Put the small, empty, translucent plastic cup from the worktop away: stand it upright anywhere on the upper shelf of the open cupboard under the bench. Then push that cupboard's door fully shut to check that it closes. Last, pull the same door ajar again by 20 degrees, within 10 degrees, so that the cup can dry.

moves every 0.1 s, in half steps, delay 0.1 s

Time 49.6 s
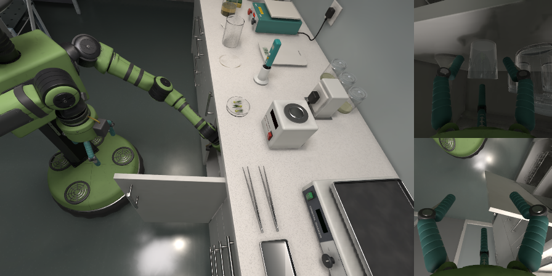C557 R436641325500600500565500576102e377597289 L564738378572568488481536591080e470672424

L400444491503496497500
L381454472504494492500
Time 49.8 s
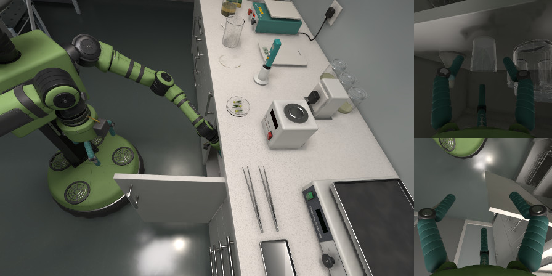C557 R436641325500600500565500576102e377597289 L558734378572569488480536591080e469671432

L371468454506492487500
L365480442508494485500e482526508
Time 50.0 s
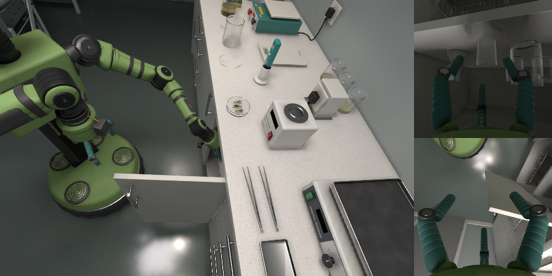C557 R435641325500600500565500576102e377597289 L549730376573567490480535591080e468672437

L363484436508496485500e482532491
L362486434508500485500e483534480
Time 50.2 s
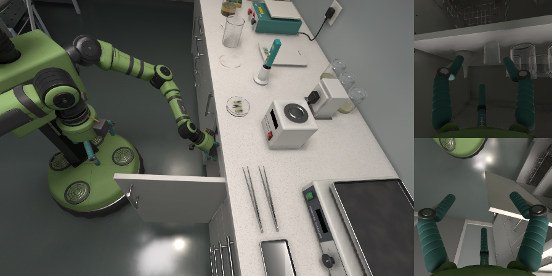C557 R436641325500600500565500576102e377597289 L538729371576564493480534592080e467674437

L360490433508504485500e480540471
L360490435509508482500e476542466
